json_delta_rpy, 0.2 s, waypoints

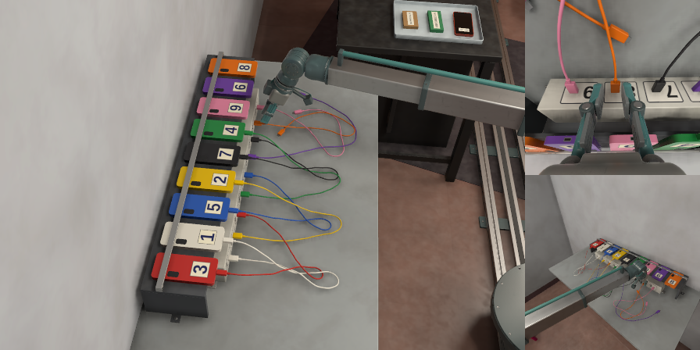R 1059 -226 67, 38 1 -93, -3 100 0, 25. Base. Camera 903 1226 1434, 8 -66 -75, -99 -11 0

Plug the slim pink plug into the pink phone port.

{"arm": {"position": {"x": -50.9, "y": -54.8, "z": 10.5}, "rotation": {"roll": 0.1, "pitch": 1.4, "yaw": 16.2}}, "base": {"forward": 0.0, "left": 0.4, "turn_left": 0.0}}
